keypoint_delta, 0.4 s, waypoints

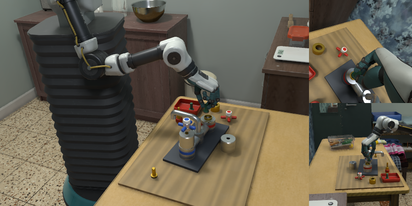R 145 565 949, -1 100 -1, 99 1 -11, 3, tips 15 36 124, 24 53 126, 6 55 125, -9 40 61, -21 40 55. Base. Camera 682, -3 50 87, 100 7 0

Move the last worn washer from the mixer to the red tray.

R476504552505499493496499504t501506499i499496499m500497498r499501499l500500500 B500500500
